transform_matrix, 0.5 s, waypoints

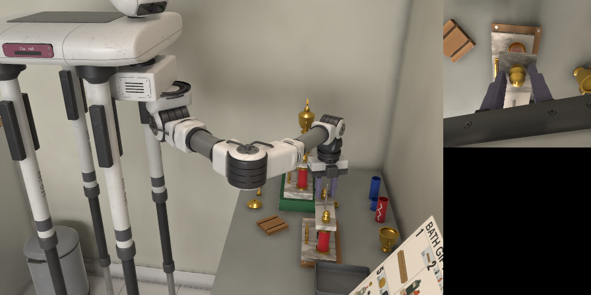R 705 53 151, 0 0 -100, 95 31 0, 34. Base. Camera 625 -1096 856, -19 88 -44, 98 20 -3
matrix: -0.312 0.950 0.005 0.705 0.950 0.312 -0.001 0.053 -0.002 0.004 -1.000 0.151; gripper: 0.034
base: 0.000 0.000 0.000

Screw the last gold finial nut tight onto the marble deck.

matrix: -0.317 0.949 0.003 0.706 0.949 0.317 0.000 0.054 -0.001 0.003 -1.000 0.151; gripper: 0.013
base: -0.001 0.000 0.000
